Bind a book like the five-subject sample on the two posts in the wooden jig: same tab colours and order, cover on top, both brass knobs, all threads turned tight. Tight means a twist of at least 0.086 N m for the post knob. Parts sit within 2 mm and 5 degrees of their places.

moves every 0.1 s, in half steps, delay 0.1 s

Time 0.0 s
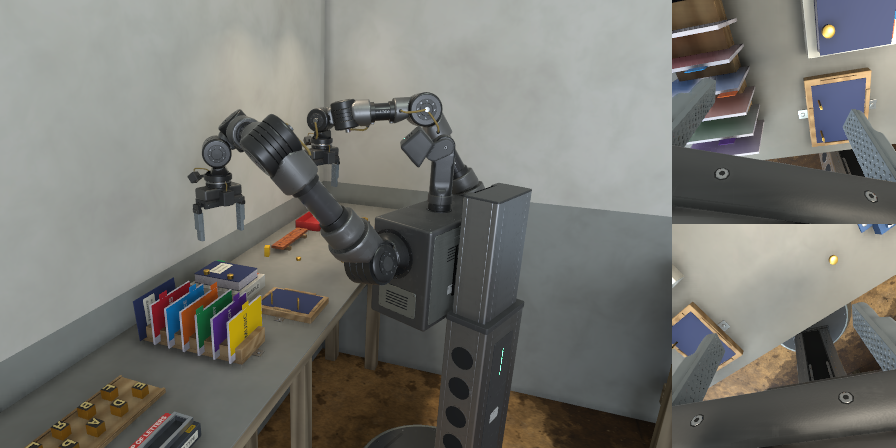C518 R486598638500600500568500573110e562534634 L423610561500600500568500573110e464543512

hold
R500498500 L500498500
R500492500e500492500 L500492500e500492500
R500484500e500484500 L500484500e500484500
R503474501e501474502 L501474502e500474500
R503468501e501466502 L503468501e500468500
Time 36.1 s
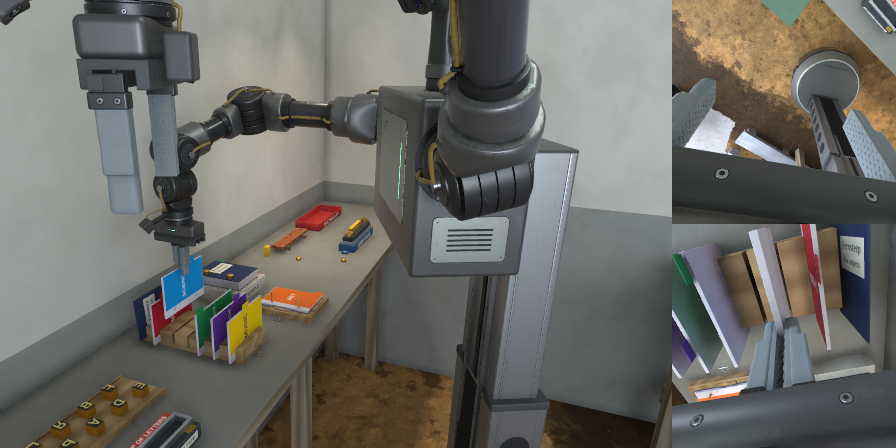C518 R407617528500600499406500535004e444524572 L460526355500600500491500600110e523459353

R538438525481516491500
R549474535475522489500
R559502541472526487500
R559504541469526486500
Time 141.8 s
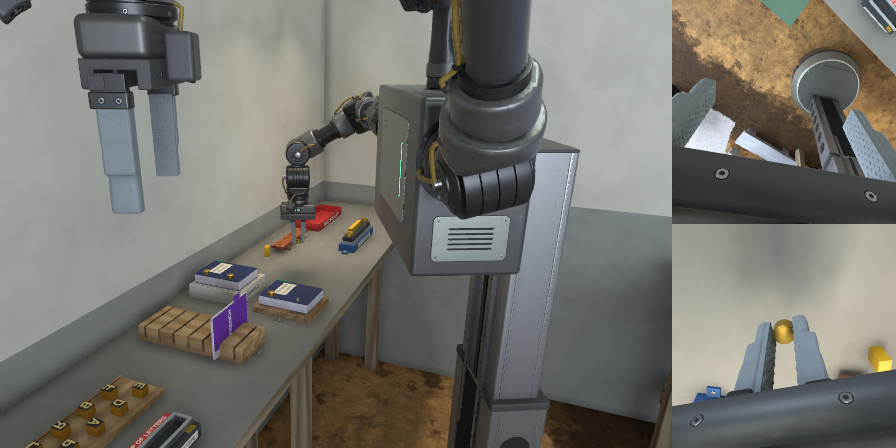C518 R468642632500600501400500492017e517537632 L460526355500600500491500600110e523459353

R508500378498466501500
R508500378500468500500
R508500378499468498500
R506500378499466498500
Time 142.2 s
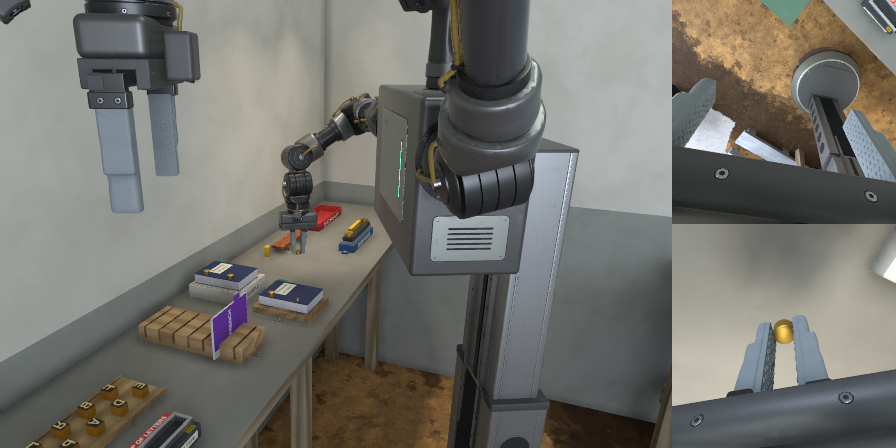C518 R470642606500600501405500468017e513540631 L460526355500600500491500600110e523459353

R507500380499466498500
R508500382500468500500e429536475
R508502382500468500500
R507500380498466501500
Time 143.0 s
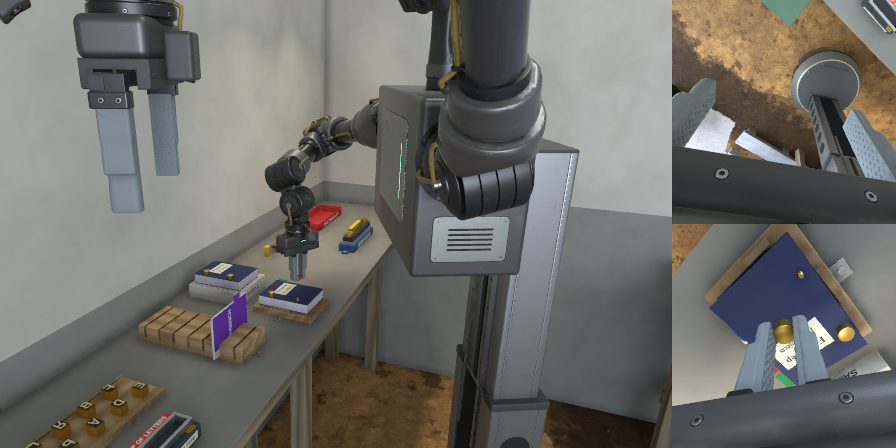C518 R473643561500600500428500430017e482555616 L460526355500600500491500600110e523459353

R503516477500454500500e470504478
R502506495500422500500e490500493
R501500502500400500500
R501500502500396500500
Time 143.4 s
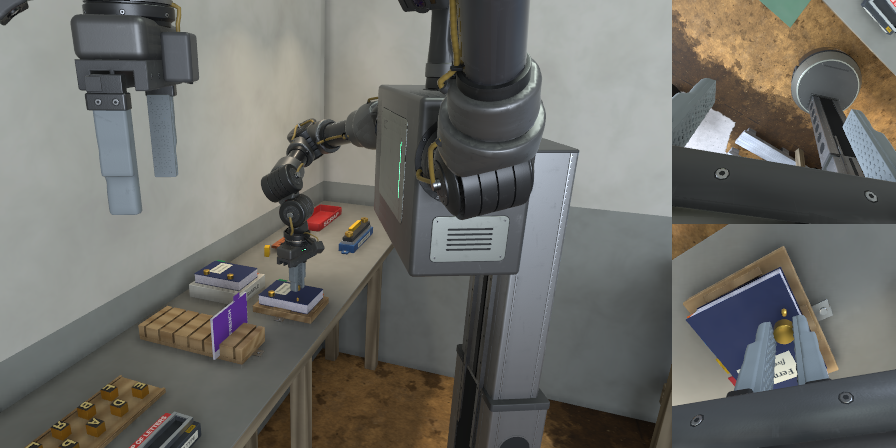C518 R473646556500600500460500408017e478555613 L460527355500600500491500600110e523459353

R500500500500396500500
R500500500500398500500
R500498500500398500500
R500500500500396500500e498494501
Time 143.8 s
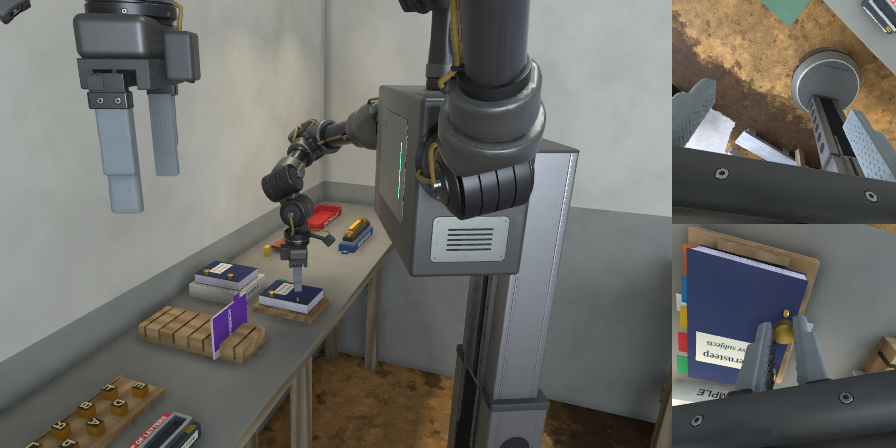C518 R473646557500600500528500404017e479556613 L460526355500600500491500600110e523459353

R500500500500396500500
R500500500500396500500
R500500500500396500500
R500500500500396500500
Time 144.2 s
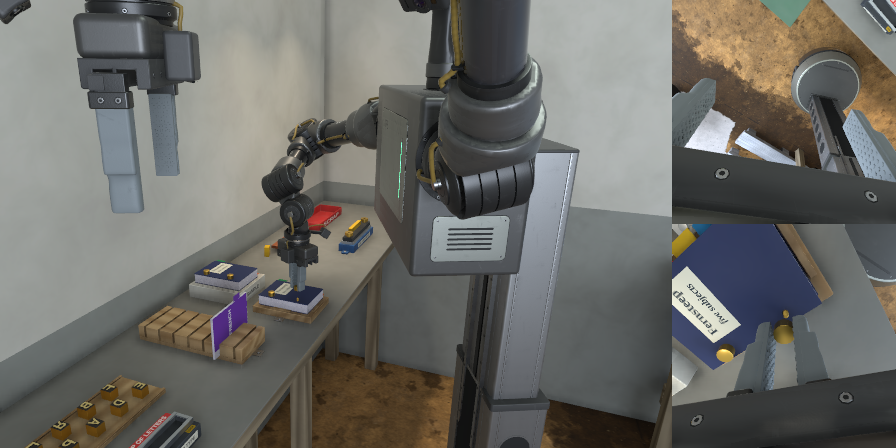C518 R473646557500600500584500445017e479555613 L460526355500600500491500600110e523459353

R500500500500394500500
R502500499500402500500
R502500499500436500500
R500498500500472500500
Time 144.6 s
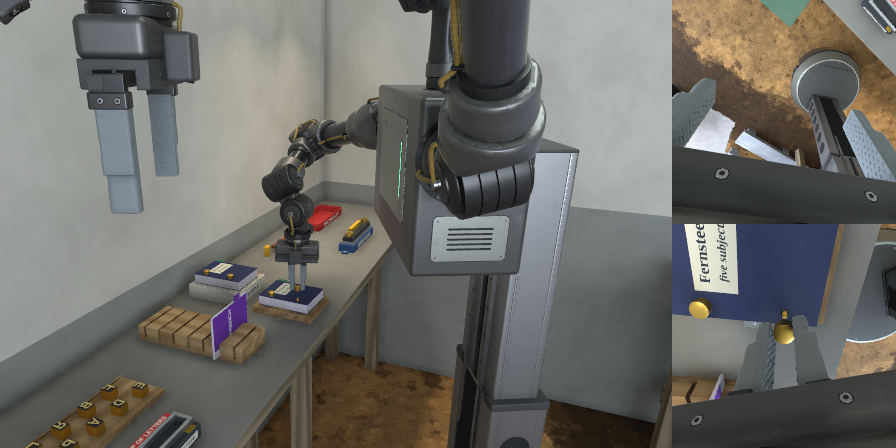C518 R473646556500600500600500509017e479556613 L460526355500600500491500600110e523459353

hold
hold
hold
R500504500
R500508500
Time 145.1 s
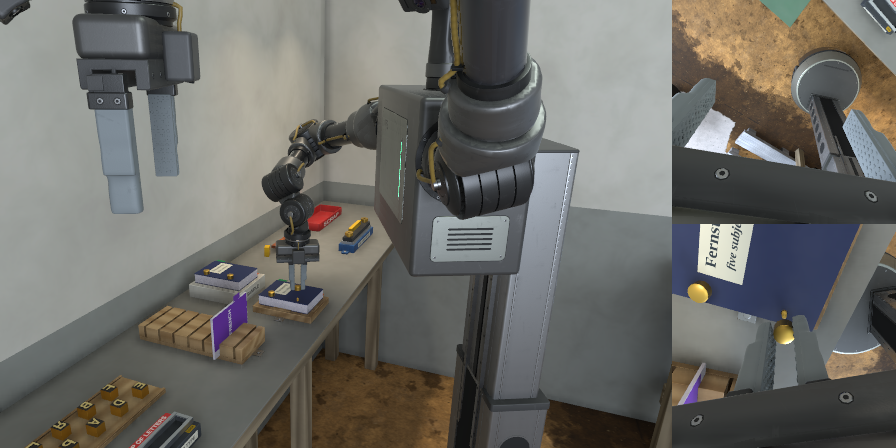C518 R473646556500600500599500515017e479556613 L460526355500600500491500600110e523459353

R500512500
R500512500
R502512499
R502512499
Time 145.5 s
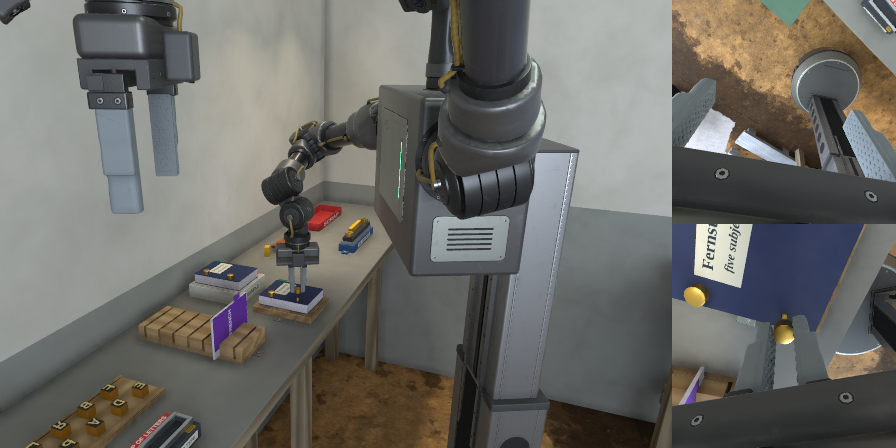C518 R473648556500600500599500515017e479557613 L460526355500600500491500600110e523459353

R500512500
R499512498
R499512498
R500512500500498500500
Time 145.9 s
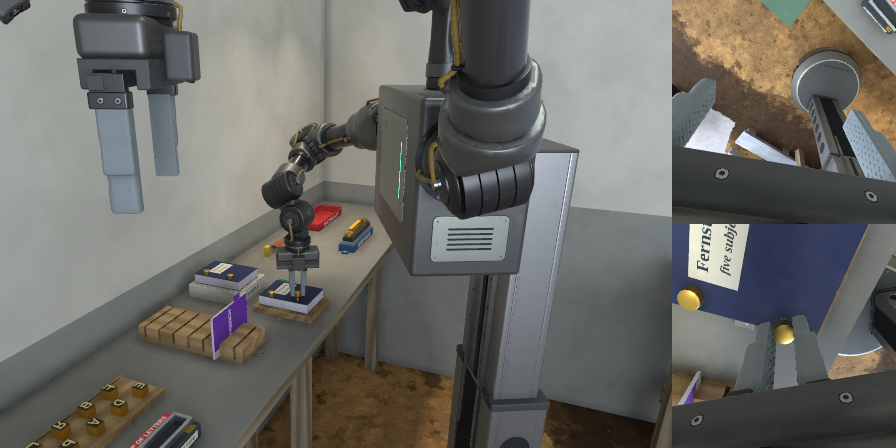C518 R473651556500600500599500515017e479559613 L460526355500600500491500600110e523459353

R500512500
R500512500
R500510500
hold
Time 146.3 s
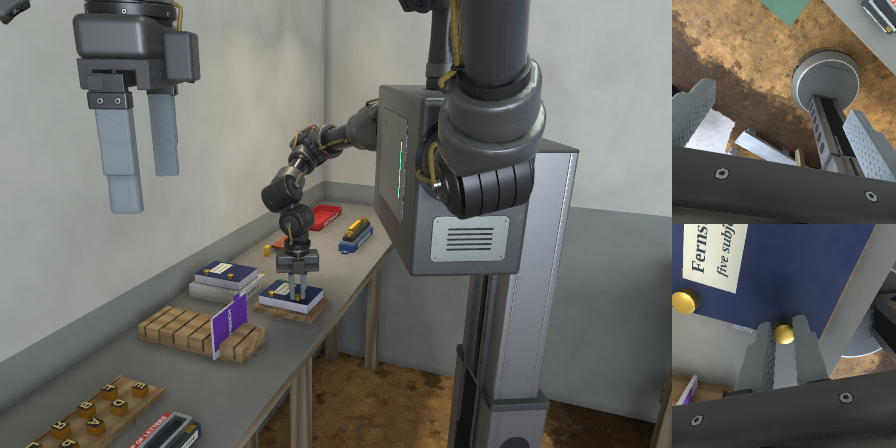C518 R473653556500600500599500516017e480560612 L460526355500600500491500600110e523459353

R500500500
hold
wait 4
R500500500500544500500
R500500500500586500500
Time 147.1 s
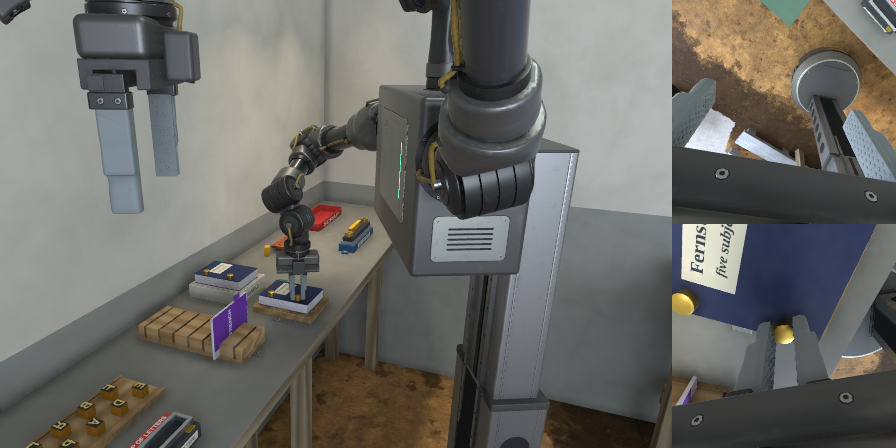C518 R473653556500600500599500516017e480560612 L460526355500600500491500600110e523459353

R500500500500612500500
R500500500500612500500
R500500500500612500500
R500500500500612500500e497498499
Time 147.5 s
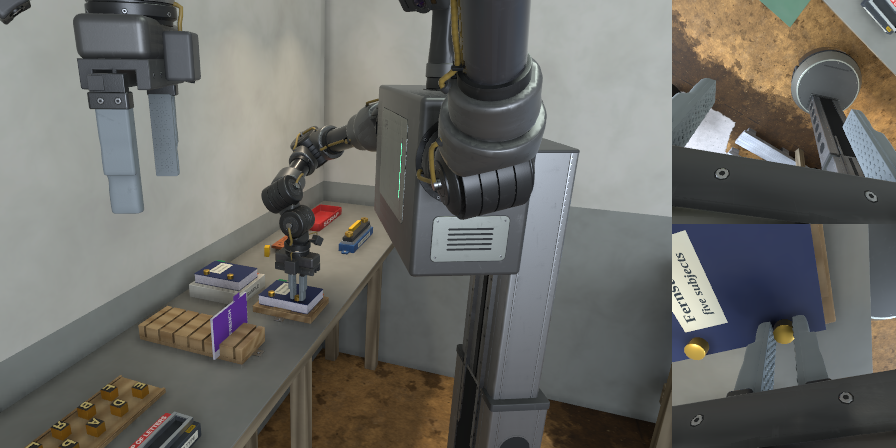C518 R473653556500600500583500445017e481561612 L460526355500600500491500600110e523459353

R500500500500612500500
R498500501500614500500
R498500501500612500500
R498500501500614500500
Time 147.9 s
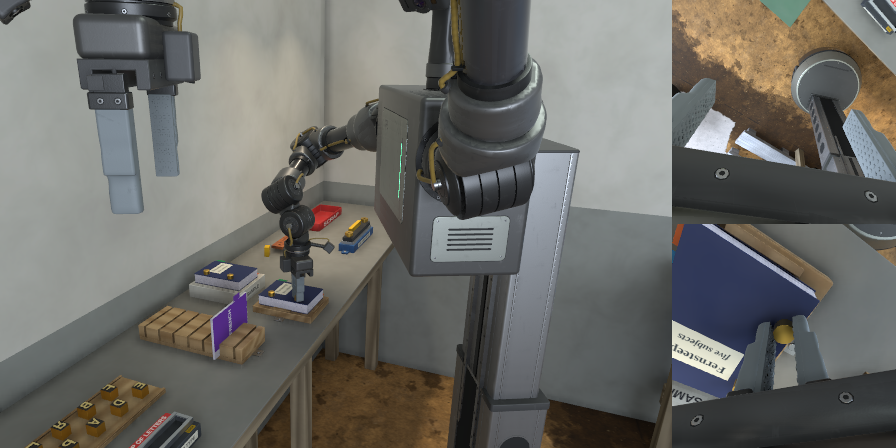C518 R473653556500600500523500403017e480561612 L460526355500600500491500600110e523459353

R498500501500614500500
R498500501500616500500e500500500
R498500501500614500500
R498500501500614500500
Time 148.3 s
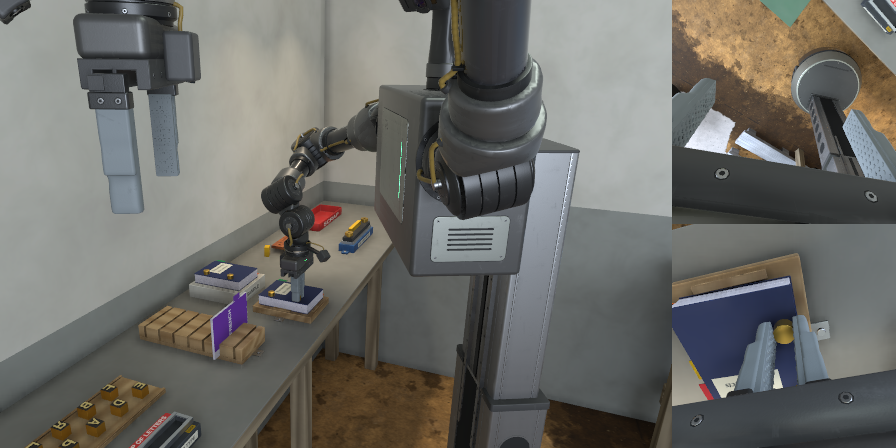C518 R473653556500600500449500414017e481562612 L460526355500600500491500600110e523459353

R499500503501612502500
R499500503501614502500e500498500
R499500503500614500500
R499500503500612500500
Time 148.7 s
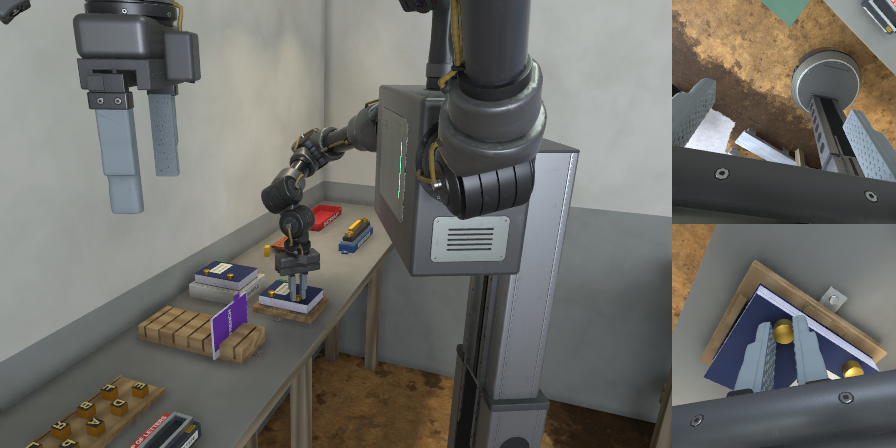C518 R473653556500600500404500474017e481562612 L460526355500600500491500600110e523459353

R499500503500612500500
R499500503500612500500
R499500503500614500500e498498501
R499500503500614500500
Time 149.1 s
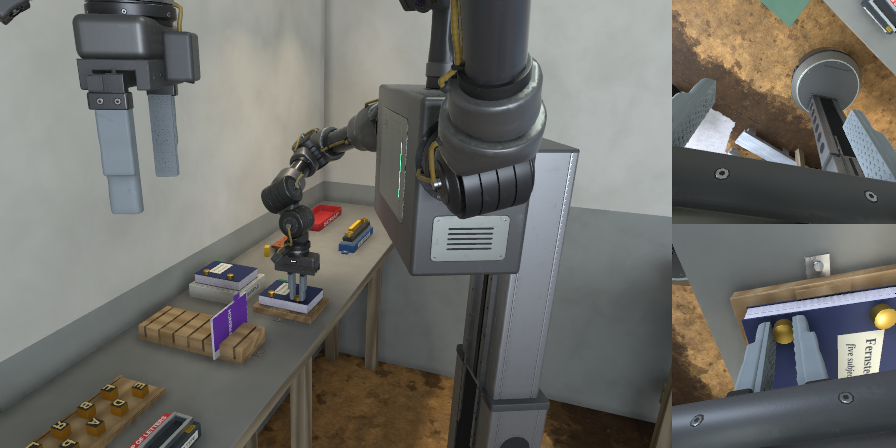C518 R473653556500600500412500547017e481562613 L460526355500600500491500600110e523459353

R501500502500614500500
R501500502500614500500
R501500502500612500500
R501500502500606500500
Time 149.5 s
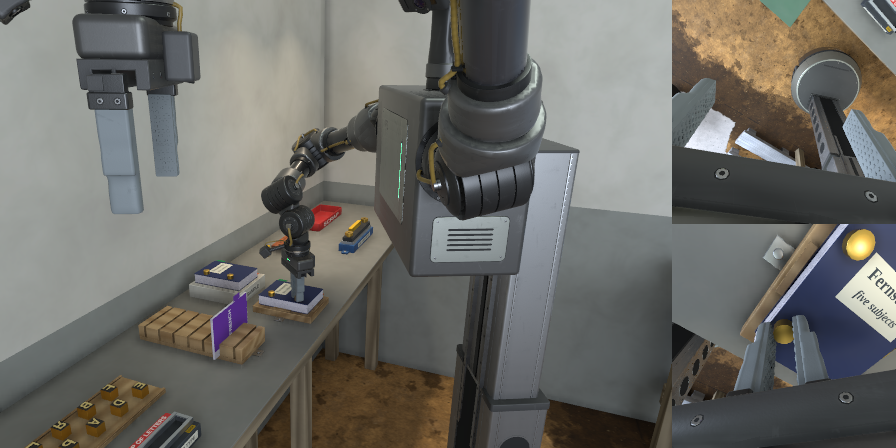C518 R473653556500600500470500595017e481563613 L460526355500600500491500600110e523459353

R501500502500570500500
R501500502500532500500
hold
hold
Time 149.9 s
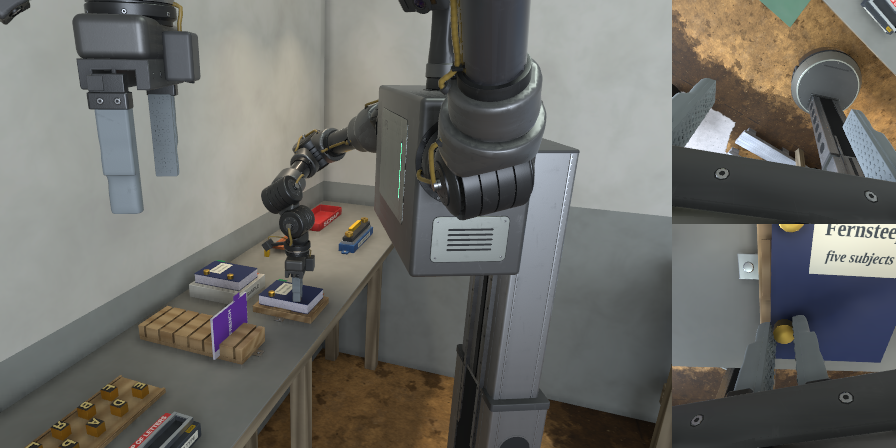C518 R473653556500600500510500599017e482563613 L460526355500600500491500600110e523459353

R500500500500500500510
hold
hold
R500500500
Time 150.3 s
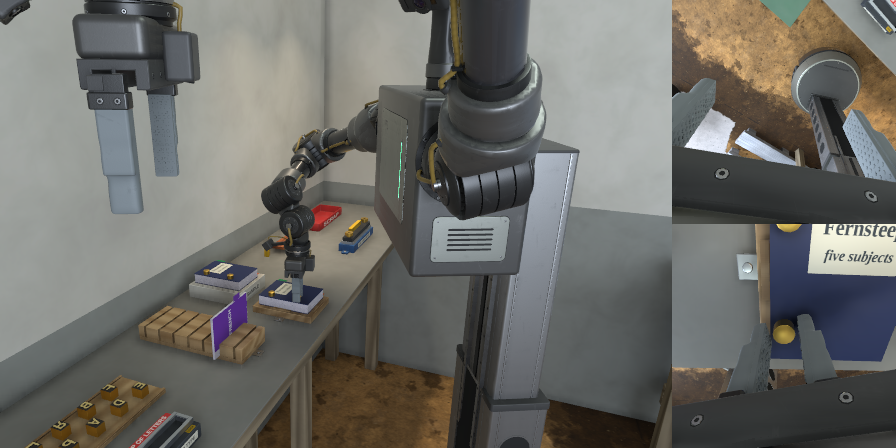C518 R473653556500600500510500599027e482563613 L460526355500600500491500600110e523459353

R500500500500492500500
R500500500500454500500e496492500
R500500500500412500500
R500500500500386500500
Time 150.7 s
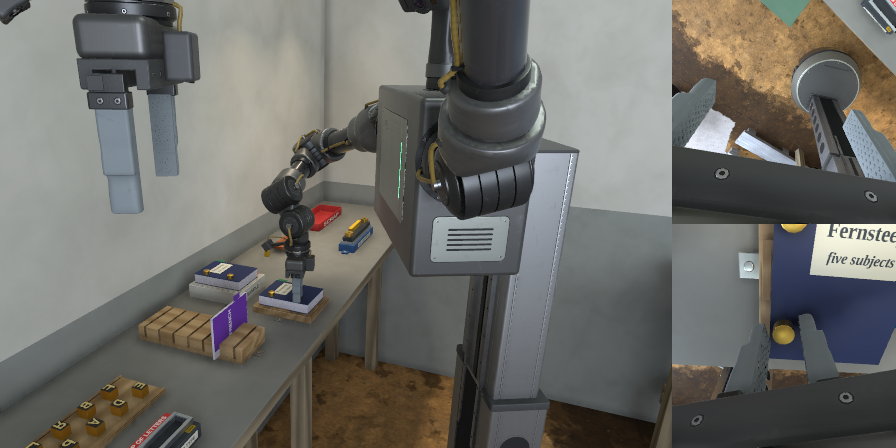C518 R473653556500600500500500600027e482563613 L460526355500600500491500600110e523459353

R500500500500380500500
R500500500500380500500
R500500500500378500500
R500500500500378500500
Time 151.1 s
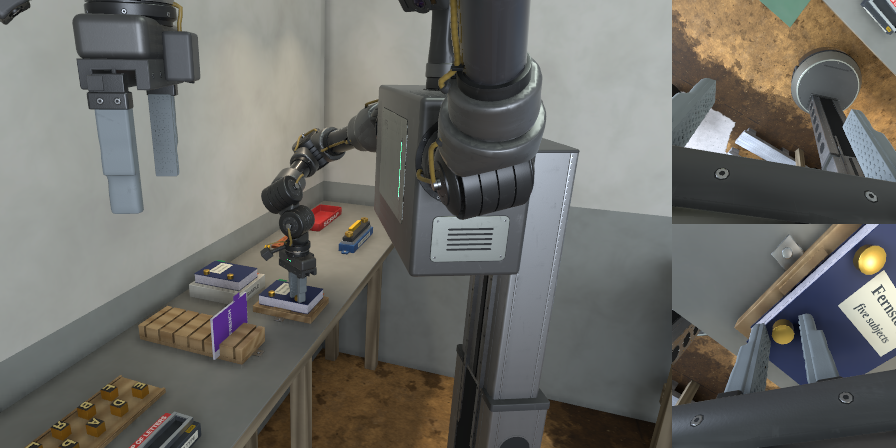C518 R473653556500600500423500564027e482562613 L460526355500600500491500600110e523459353

R500500500500380500500e495494498
R500500500500378500500
R500498500500378500500
R502500499500378500500
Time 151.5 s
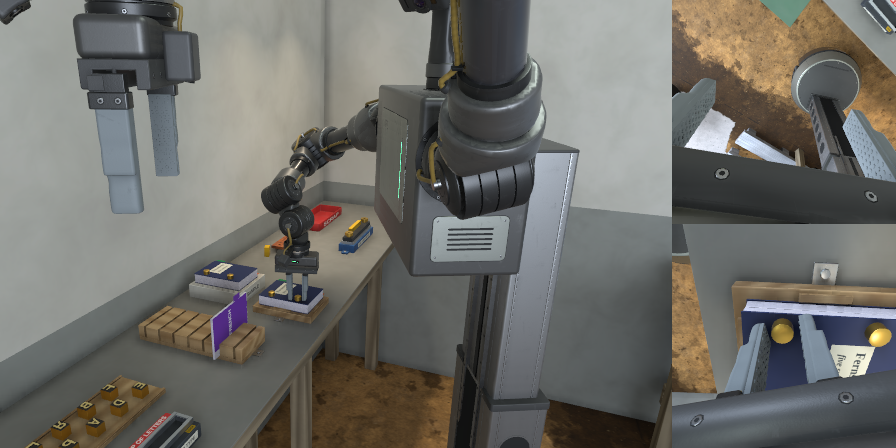C518 R473653556500600500401500487027e481562613 L460526355500600500491500600110e523459353

R500500500501378502500
R500500500501380502500
R500500500500380500500e495494498
R502500499500378500500
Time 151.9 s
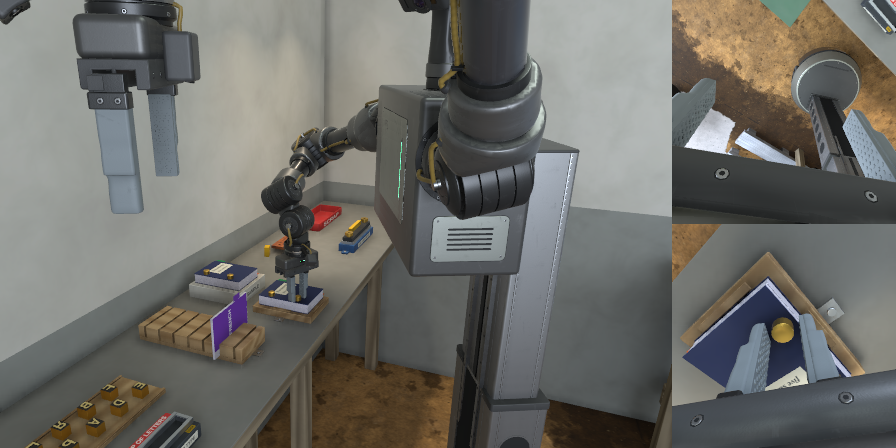C518 R473653556500600500441500419027e481562612 L460526355500600500491500600110e523459353

R500500500500380500500
R500498500500378500500
R500498500500378500500
R500500500500380500500
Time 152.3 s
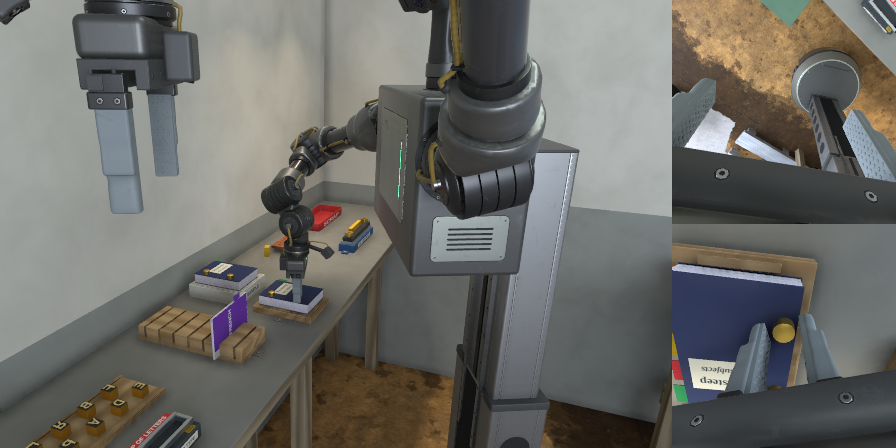C518 R473653556500600500519500402027e480561612 L460526355500600500491500600110e523459353

R501500502500380500500e497496499
R500500500500380500500
R500500500500380500500
R502500499500378500500
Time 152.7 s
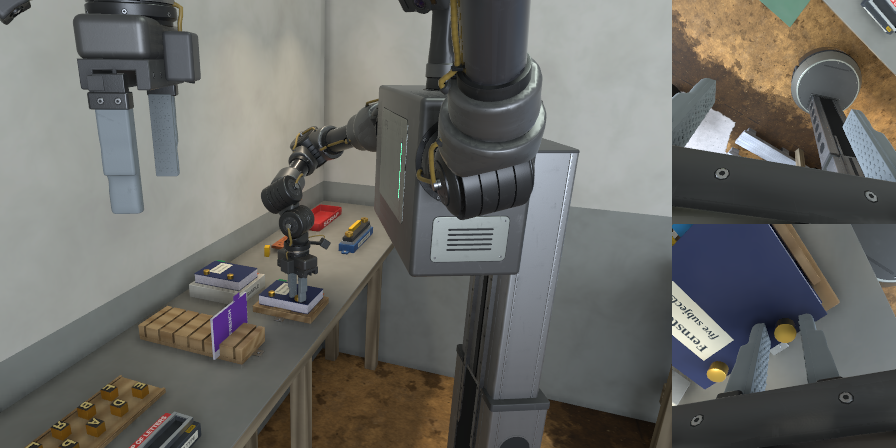C518 R473653556500600500584500446027e480561612 L460526355500600500491500600110e523459353

R500500500500378500500
R500500500500380500500e497496499
R500500500500380500500
R500500500500380500500
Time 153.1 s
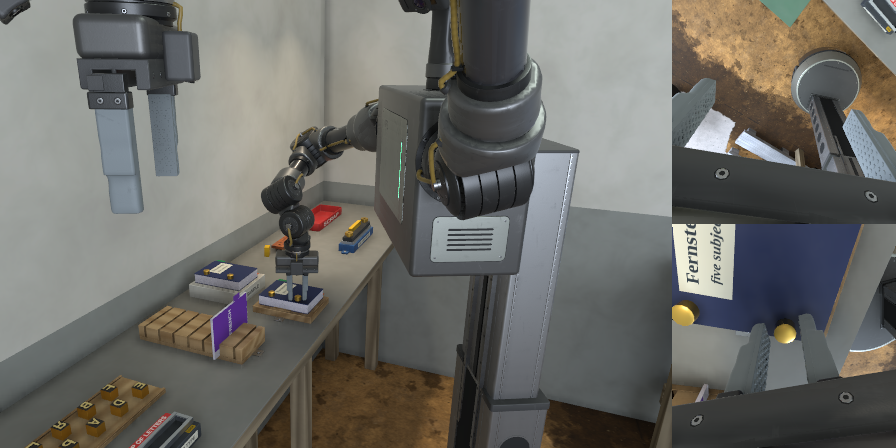C518 R473653556500600500597500525027e480561612 L460526355500600500491500600110e523459353

R500500500500388500500
R500500500500426500500
R501500502500466500500
hold
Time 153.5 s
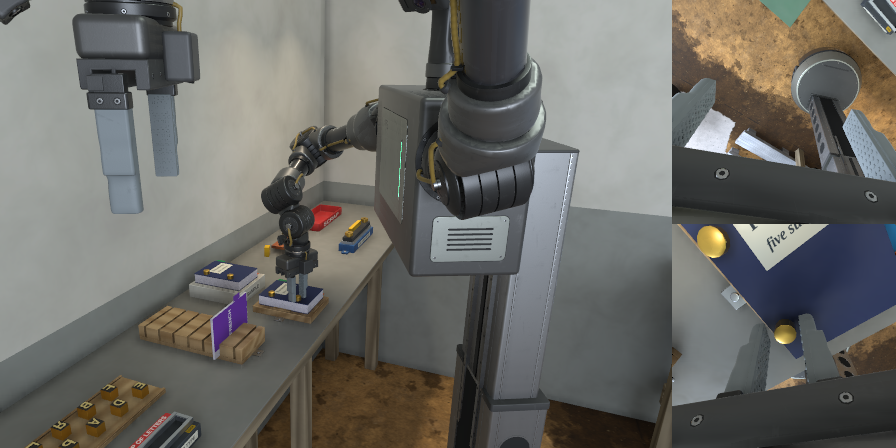C518 R473653556500600500564500577027e480561612 L460526355500600500491500600110e523459353

R500500500500500500481
hold
hold
hold
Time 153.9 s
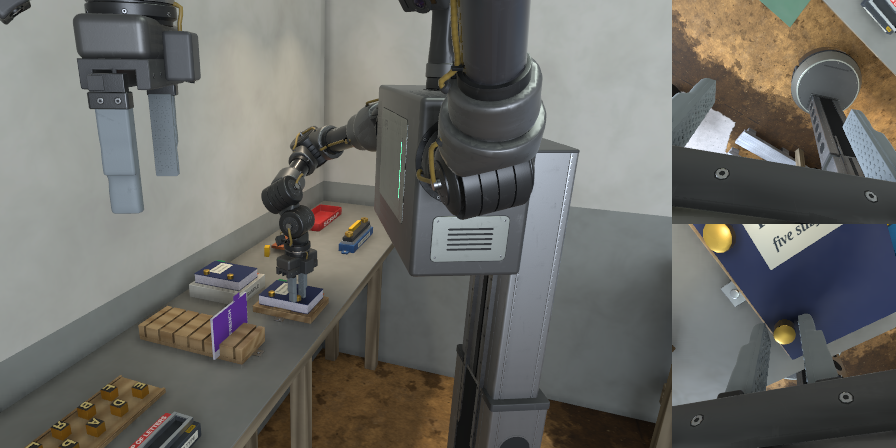C518 R473653556500600500563500578019e480561612 L460526355500600500491500600110e523459353

R500498500500508500500
R500498500500544500500e496494500
R500500500500588500500
R500500500500614500500
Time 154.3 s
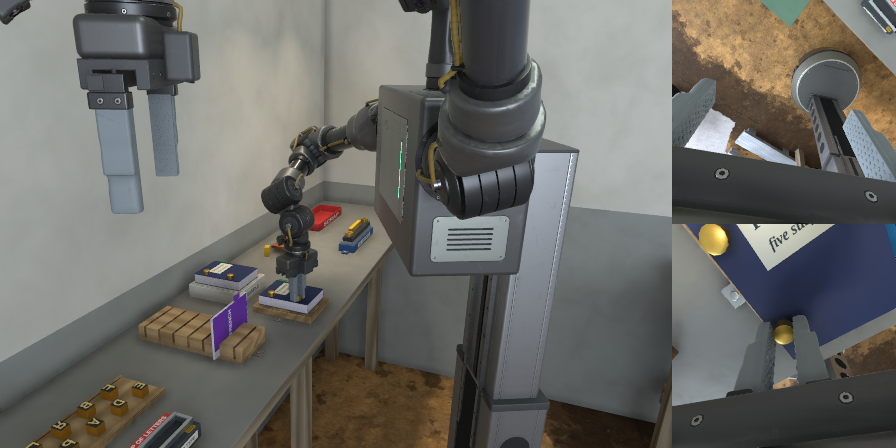C518 R473653556500600500571500571017e480560612 L460526355500600500491500600110e523459353

R500498500500620500500
R500498500500622500500
R500500500500622500500
R500500500500620500500e500498500
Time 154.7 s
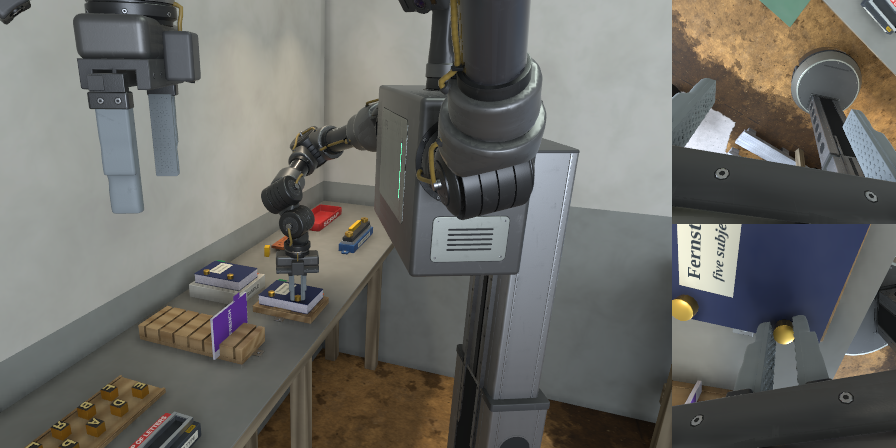C518 R473653556500600500600500500017e480561612 L460526355500600500491500600110e523459353

R500500500500620500500
R500500500500620500500
R500500500500622500500
R498498501500624500500
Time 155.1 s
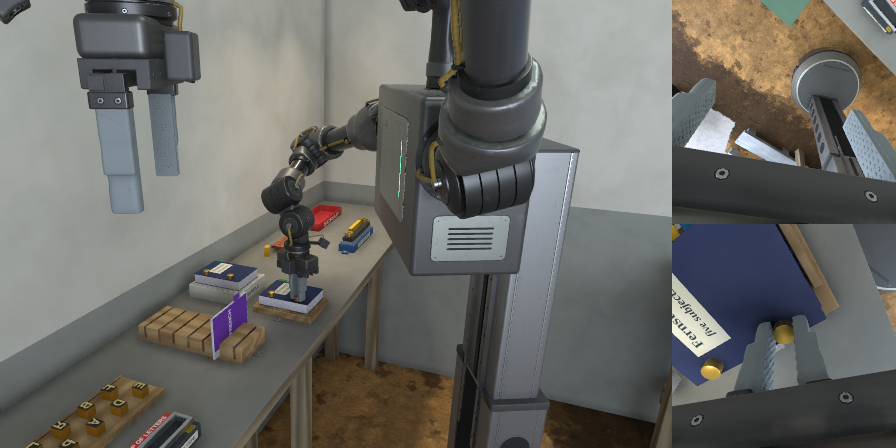C518 R473653556500600500562500421017e480561612 L460526355500600500491500600110e523459353

R498500501500622500500e498498501
R498500501500622500500
R498500501501620502500
R498500501501620502500
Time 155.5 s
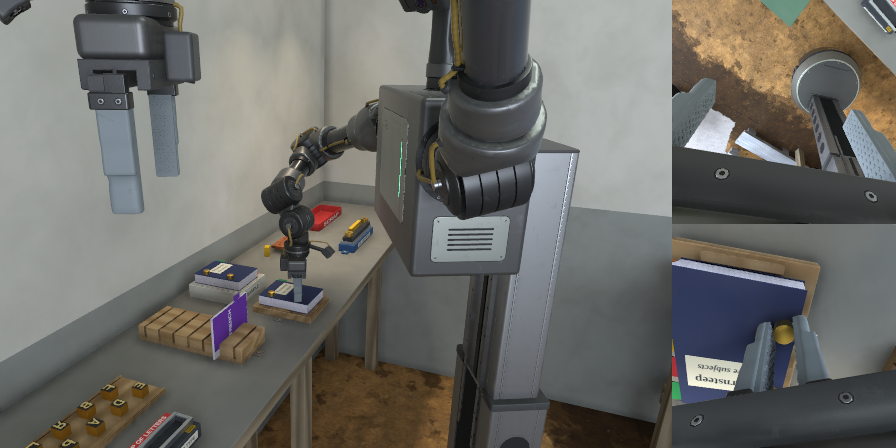C518 R474653556500600500494500400017e480561612 L460526355500600500491500600110e523459353

R498500501500622500500
R498500501500622500500
R498500501500622500500e497496499
R499500503500622500500
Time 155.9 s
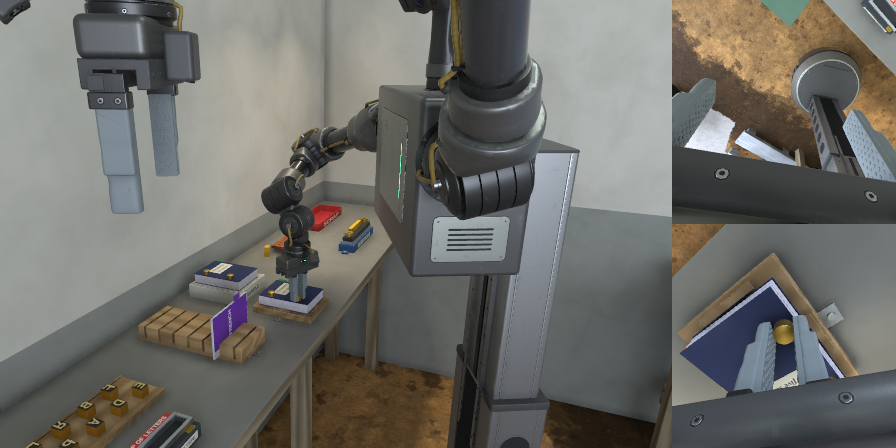C518 R473653556500600500424500435017e481562612 L460526355500600500491500600110e523459353

R499500503500620500500
R499500503500620500500
R499500503502620499500
R499500503502622499500
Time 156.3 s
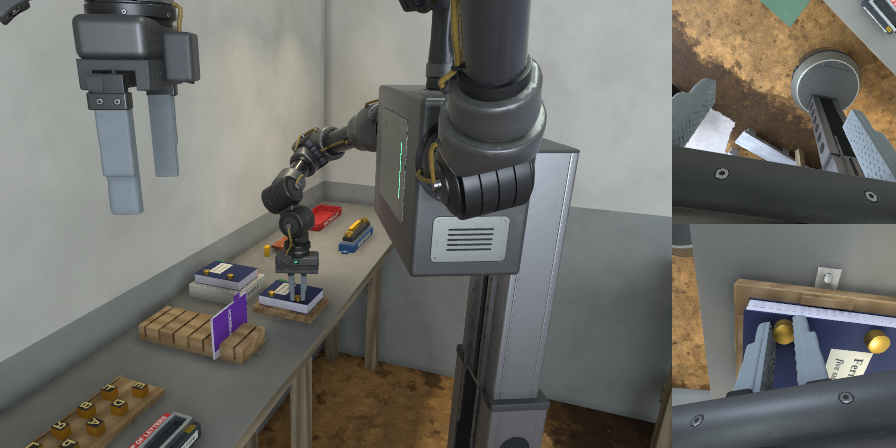C518 R473653556500600499402500521017e481562613 L460526355500600500491500600110e523459353

R501500502500622500500e497496499
R501500502500622500500
R501500502500620500500
R501500502500620500500
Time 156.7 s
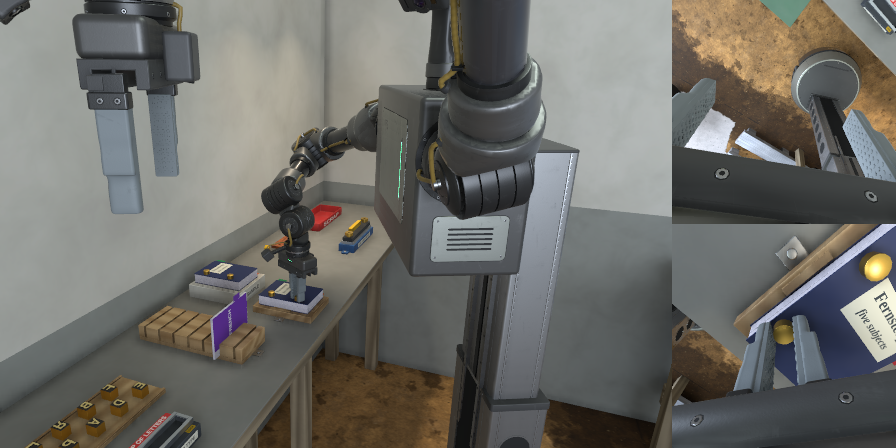C518 R473653556500600500448500586017e481562613 L460526355500600500491500600110e523459353

R500500500500614500500
R500498500500576500500
hold
hold
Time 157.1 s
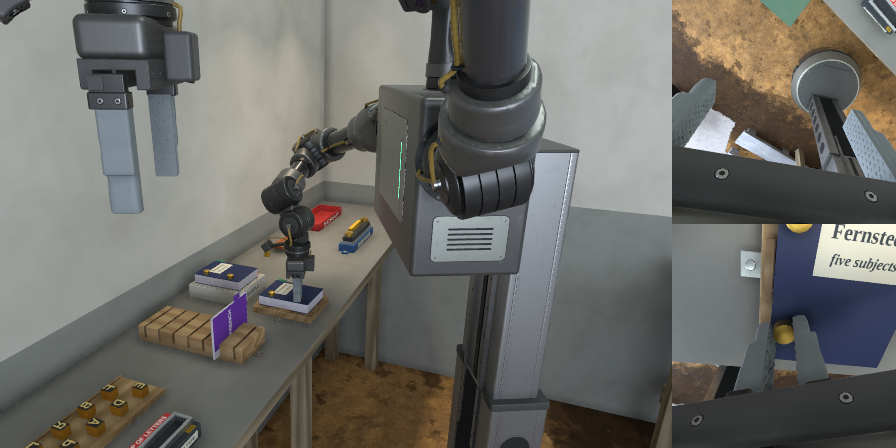C518 R473653556500600500509500600017e482563613 L460526355500600500491500600110e523459353

R500500500500500500500
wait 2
R500498500500500500510
R500498500500500500509
hold
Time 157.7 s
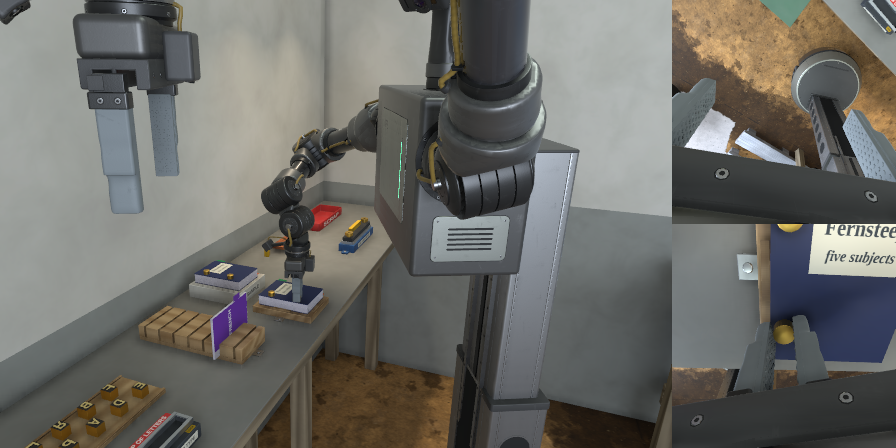C518 R473653556500600500510500600025e482563613 L460526355500600500491500600110e523459353

hold
R502500499500476500500
R502500499500434500500
R500500500500396500500
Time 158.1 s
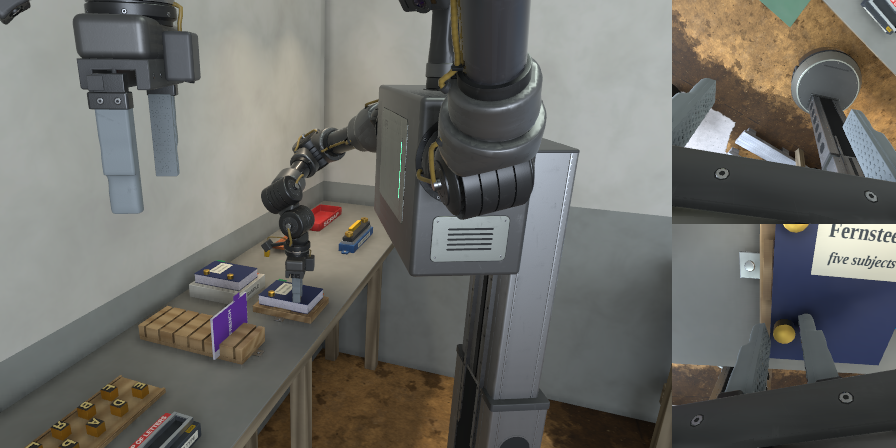C518 R473653556500600500492500600026e482563613 L460526355500600500491500600110e523459353

R500500500500382500500e496494500
R501500502500380500500
R500500500500380500500
R500500500500378500500
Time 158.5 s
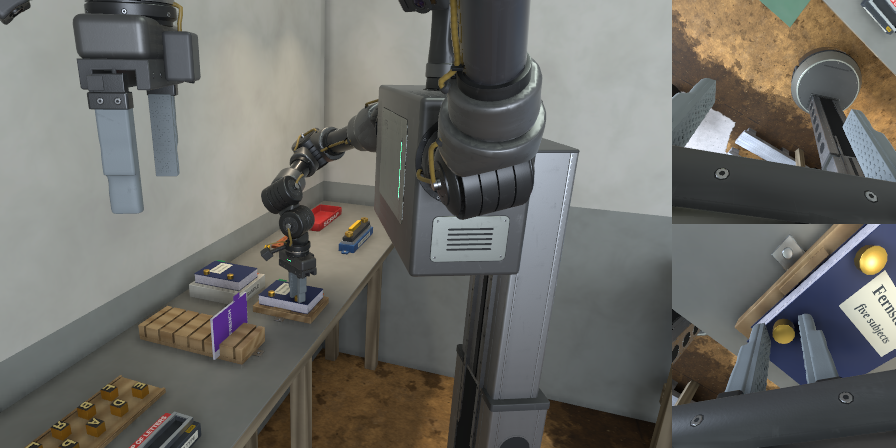C518 R473653556500600500423500563026e481562613 L460526355500600500491500600110e523459353

R500500500500380500500
R500500500500378500500
R500500500500380500500e495496498
R500500500501380502500
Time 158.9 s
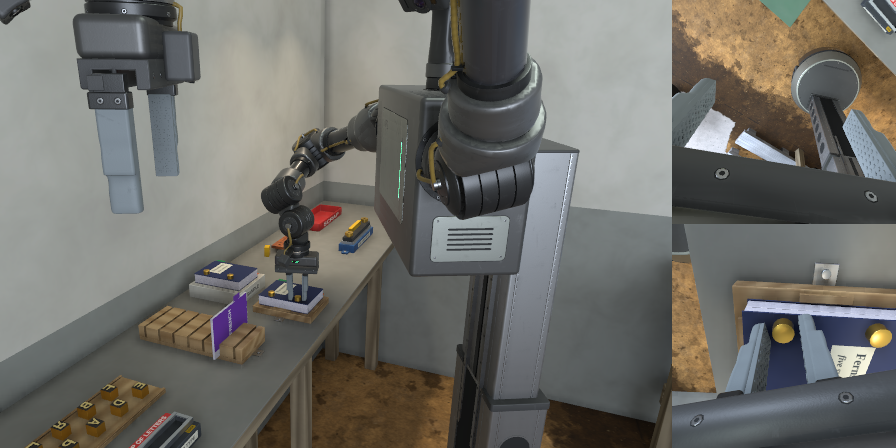C518 R473653556500600500401500487026e481562613 L460526355500600500491500600110e523459353

R500500500501380502500
R500500500500378500500
R500500500500378500500
R500500500500380500500e497496499
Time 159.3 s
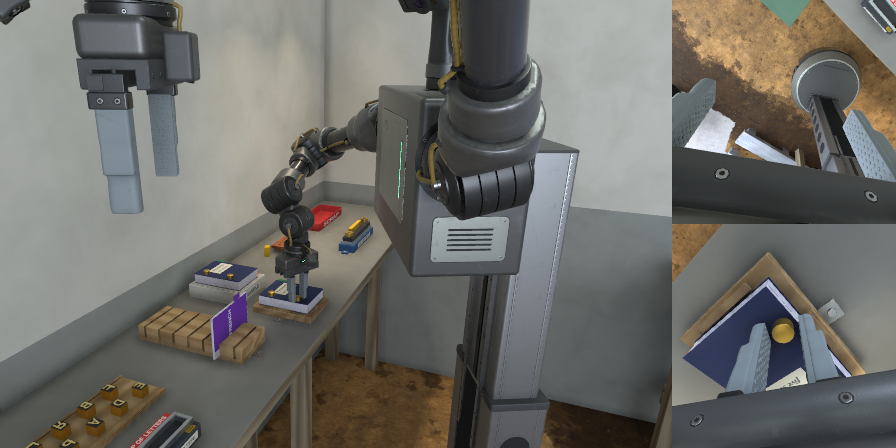C518 R473653556500600500433500426026e481562612 L460526355500600500491500600110e523459353

R501500502500378500500
R500500500500378500500
R500500500500378500500
R500500500500380500500
